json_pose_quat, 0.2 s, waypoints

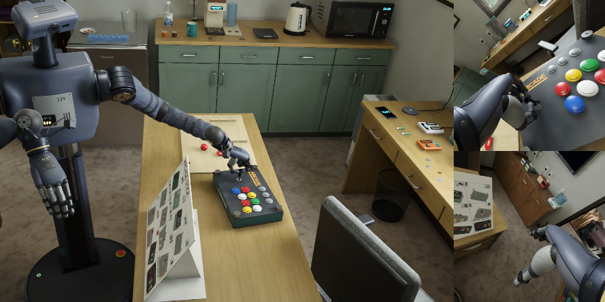R 500 -34 352, 0 0 -100, 97 26 0, 96, tips 15 -12 123, 21 106 124, 4 106 125, -13 107 122, -28 104 102. L 232 663 83, 1 6 -100, -15 -99 -6, 3, tips 19 -33 106, 18 -58 108, 6 -44 67, -10 -42 59, -22 -40 54. Base. Camera 1470 -32 1130, -74 38 -55, 41 91 7
{"right": {"position": [0.500, -0.034, 0.352], "rotation": [0.001, 0.608, 0.794, 0.001], "gripper": 0.096, "thumb": [0.015, -0.012, 0.123], "index": [0.021, 0.106, 0.124], "middle": [0.004, 0.106, 0.125], "ring": [-0.013, 0.107, 0.122], "little": [-0.028, 0.104, 0.102]}, "left": {"position": [0.232, 0.663, 0.083], "rotation": [0.032, -0.997, 0.073, -0.002], "gripper": 0.003, "thumb": [0.019, -0.033, 0.106], "index": [0.018, -0.058, 0.108], "middle": [0.006, -0.044, 0.067], "ring": [-0.010, -0.042, 0.059], "little": [-0.022, -0.040, 0.054]}, "base": [0.000, 0.000, 0.000]}

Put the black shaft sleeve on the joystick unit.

{"left": {"position": [0.232, 0.664, 0.067], "gripper": 0.000, "thumb": [0.018, -0.035, 0.105], "index": [0.019, -0.054, 0.106], "ring": [-0.010, -0.041, 0.060], "little": [-0.021, -0.041, 0.053]}}
